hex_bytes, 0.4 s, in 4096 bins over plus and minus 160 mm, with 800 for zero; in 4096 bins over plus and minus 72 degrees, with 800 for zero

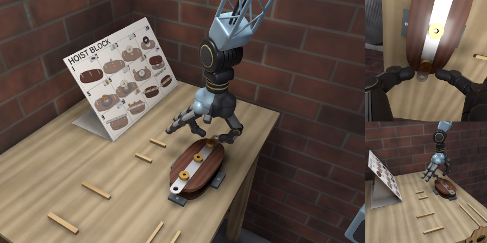R 96 606 680, 0 100 0, -94 -1 35, 39, tips 0 -34 159, 30 124 157, 0 28 160, -30 124 158. Camera 688, 1 63 78, 100 -2 0

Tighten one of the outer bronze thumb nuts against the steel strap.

7FB8038188007FF7CCC4E8008267FF800800800800800800800800800
